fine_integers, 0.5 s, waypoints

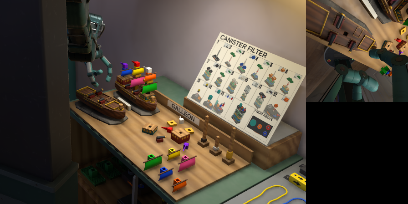R 530 167 965, -7 -37 -93, -27 -89 38, 51, tips 0 29 107, 32 18 152, -30 17 152. Base. Camera -795 -590 1705, 82 32 -48, 39 -92 6
52998,16690,96493,27249,-3915,-270,5065,0,2914,10686,3204,1850,15230,-3009,1737,15211,0,0,0

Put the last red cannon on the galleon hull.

52984,16687,96536,27249,-3917,-268,4385,0,2921,10704,2636,1553,15303,-2442,1441,15286,-24,0,-4
